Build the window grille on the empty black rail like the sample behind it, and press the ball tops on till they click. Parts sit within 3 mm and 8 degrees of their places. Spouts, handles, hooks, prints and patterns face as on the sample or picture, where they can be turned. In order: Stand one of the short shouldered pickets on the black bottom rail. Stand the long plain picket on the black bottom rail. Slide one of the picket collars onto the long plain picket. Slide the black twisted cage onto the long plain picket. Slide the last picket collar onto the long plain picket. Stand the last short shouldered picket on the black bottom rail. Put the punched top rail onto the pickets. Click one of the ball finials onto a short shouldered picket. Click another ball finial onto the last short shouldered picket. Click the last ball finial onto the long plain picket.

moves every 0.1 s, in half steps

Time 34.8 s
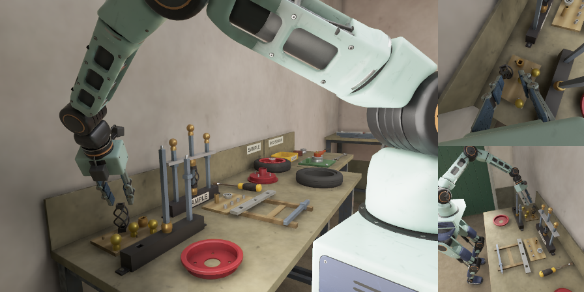C509 R431564432497582557600498507040e491463341

R478486548501474502500
R486490536501482502500
R493494519500488500500
R498496510
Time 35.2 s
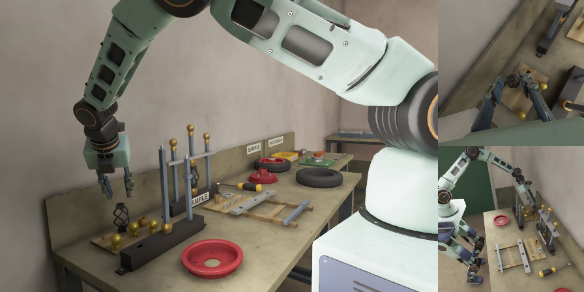C509 R428562439490582556598499519040e492460348

hold
hold
hold
hold
R498512501
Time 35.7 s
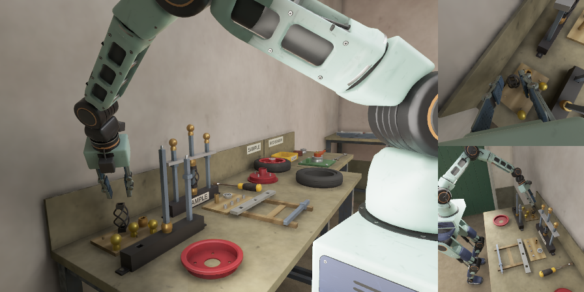C509 R428562439490582557598499519040e493460348

R497524505500498500500
R496530508
R499530508
R499528508
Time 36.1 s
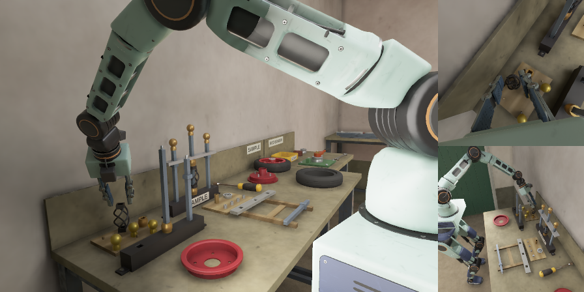C509 R428569441490582556598499520040e491464350

R498522507
R500514503
hold
hold
R500498500500498500460
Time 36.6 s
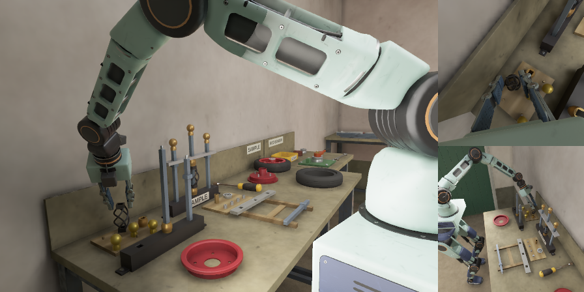C509 R428571441489582556598499520040e489466351

hold
hold
hold
hold
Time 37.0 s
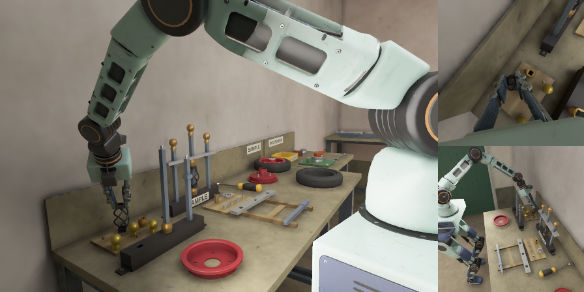C509 R428571441489582556598499521021e490465351

hold
hold
hold
hold
hold
